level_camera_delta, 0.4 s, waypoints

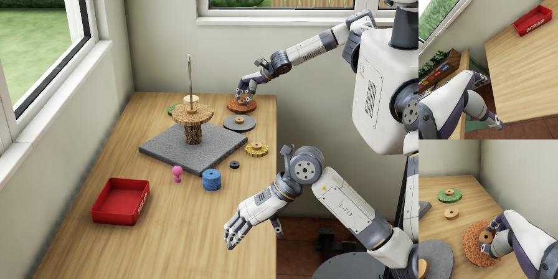R 105 926 1851, -37 88 -29, -62 0 79, 18, tips 15 24 124, 15 69 125, 7 45 63, -10 43 56, -22 42 51. L 80 797 896, 0 100 0, 100 0 10, 96, tips 15 12 123, 21 -106 124, 4 -106 125, -13 -107 122, -28 -104 102. Base. Camera 958, -2 51 86, 100 3 0

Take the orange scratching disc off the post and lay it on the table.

R500502500500500500514t500490500i500510500m500499506r500498504l500499503 L500500500 B500500500
